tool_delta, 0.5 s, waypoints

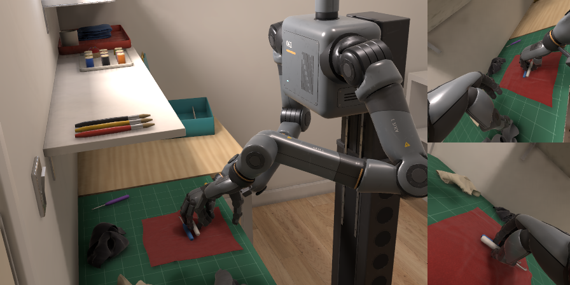R -101 771 1245, -30 95 -10, -90 -32 -31, 10, tips 17 33 124, 25 59 125, 6 59 124, -14 58 121. L -15 638 1055, 0 100 0, 94 0 -34, 50, tips 17 -13 124, 27 -80 125, 6 -80 125, -16 -80 121. Base. Camera 1581, -2 38 93, 100 6 0

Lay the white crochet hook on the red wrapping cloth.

R499499503500500500490t500500501i500499500m500498499r500499500 L500500500500500500499t500500500i500499500m500500500r500500500 B500500500
